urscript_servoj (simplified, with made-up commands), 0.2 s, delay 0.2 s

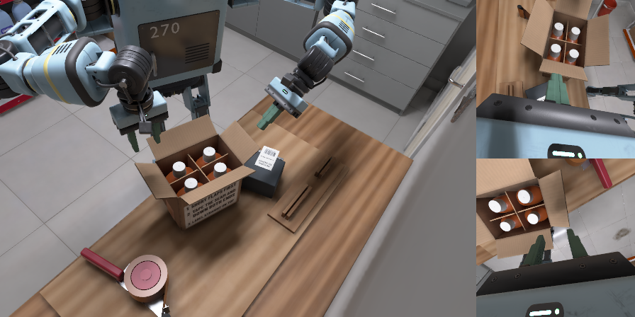R joints 97 45 -76 101 91 -103 49, 459 -238 317, 1 0 -100, 11 -99 0, 44. L joints 100 42 -96 97 117 -46 -41, 494 72 281, 9 -71 -70, -99 -12 -1, 0. Torso joints 512. Base. Camera 1008 -331 938, -52 34 -78, 46 88 8
right: servoj([1.6941, 0.7890, -1.3193, 1.7593, 1.5878, -1.7970, 0.8553])
right: rq_move(153)
left: servoj([1.7472, 0.7358, -1.6830, 1.7011, 2.0499, -0.7971, -0.7077])
left: rq_move(255)
set_torso([0.512])
set_base([0.000, 0.000, 0.0000])

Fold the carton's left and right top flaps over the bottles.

right: servoj([1.6553, 0.7764, -1.3348, 1.7355, 1.5469, -1.7595, 0.8335])
right: rq_move(58)
left: servoj([1.6516, 0.6826, -1.6876, 1.6424, 2.0064, -0.7449, -0.7484])
